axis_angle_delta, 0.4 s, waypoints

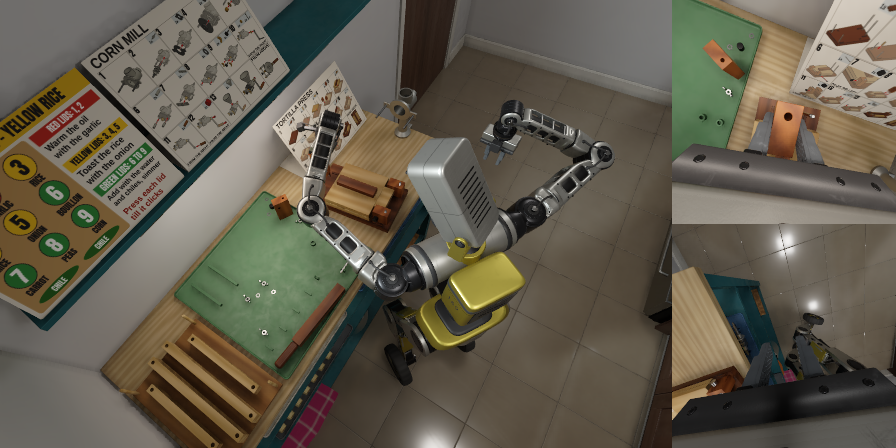R 311 -330 217, 0 1 -100, -88 -47 -1, 34. L 603 202 242, 27 20 -94, 60 -80 0, 30. Base. Camera -257 428 1279, 48 -14 -87, -42 -90 -9

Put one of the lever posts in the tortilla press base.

right position: 0.0 0.0 0.0
left position: 0.0 0.0 -6.0; rotation: -0.99 0.07 -0.07 0.5; gripper: 0.0
base: 0.0 0.0 0.0
